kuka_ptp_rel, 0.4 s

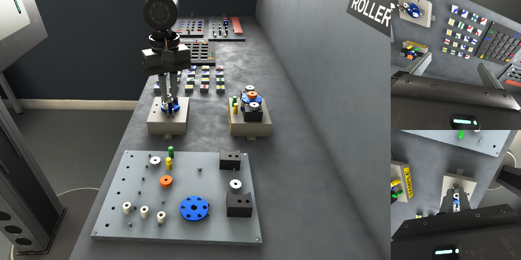R joints 107 6 -115 95 -66 16 67, 519 -66 116, 0 0 -100, -94 -35 0, 14. L joints 132 15 -131 77 -74 46 143, 590 230 332, 0 0 -100, 0 100 0, 110. Torso joints 759. Base. Camera 573 -645 449, 2 79 -62, 100 -3 -2

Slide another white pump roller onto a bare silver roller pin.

R: PTP_REL {A1 -1.30, A2 -4.11, A3 -0.57, A4 -4.89, A5 0.30, A6 0.97, A7 -3.94}
R: GRIP(0.0)
